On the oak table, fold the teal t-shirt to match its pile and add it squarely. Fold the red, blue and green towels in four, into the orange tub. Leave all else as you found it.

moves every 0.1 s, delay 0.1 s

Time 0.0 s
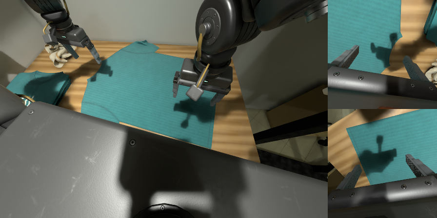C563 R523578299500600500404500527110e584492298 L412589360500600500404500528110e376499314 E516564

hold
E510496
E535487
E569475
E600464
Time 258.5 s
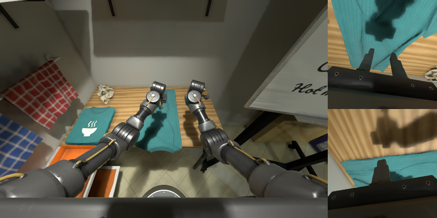C548 R546648393500596528500528404000e556617307 L488651395493595531400493500040e457610310 E500549

hold
hold
R503501497501500500510 L489501496500499499500
R507504494501500500508 L478503492500498498500
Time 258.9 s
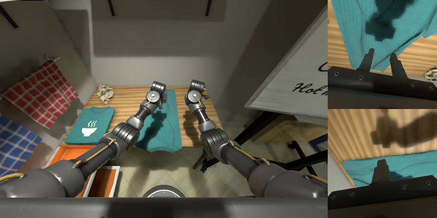C548 R546648392500596528500528404000e556617306 L488650395493595531400493500040e456611310 E500549

R511507491501500500500 L464507488499497498500
R513508490502500500503 L457508486499496497497
R515510489502500500500 L452512484499496497500
R515509489502500500510 L453513484499496497500
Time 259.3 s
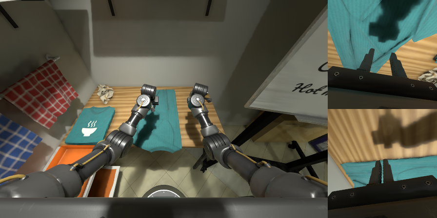C548 R550651389500595530500530405011e559621303 L473653390496595530400497495037e449618305 E500549

R516509490502500500500 L453515485499495497500
R516509490502500500504 L453515486499495496500
R516509491502500500500 L453517486499496497500
R515509491502499499503 L453518486499496497500
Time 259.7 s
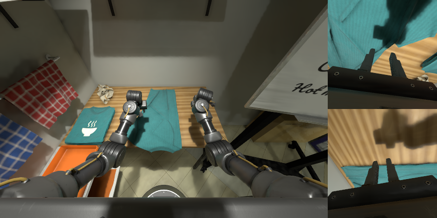C548 R556655385500595533500533405020e562626297 L454659384499596529401502490037e440627297 E500549

R515508492 L454519487498495498500
R515508492501500500503 L455520487496495498497
R515507492 L455523488495495499500
R515508492500500500503 L456526488495495499500
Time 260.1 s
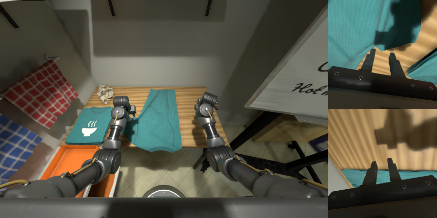C548 R562658381500594535500535406026e564630292 L436667379501597525402505483034e435632290 E500549

R515507493 L457527488496495500500
R514507493 L459527489496495500500
R511504495 L467522492497496500500
R507503497 L477516495498497499500
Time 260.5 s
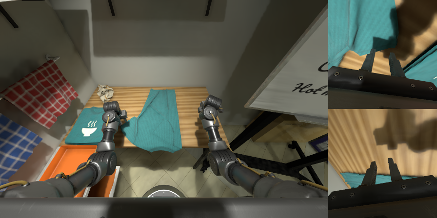C548 R568661379500594535501535406029e565632288 L419678375500598519403504476034e430633288 E500549

R504502499 L489509497
L496503499
hold
hold
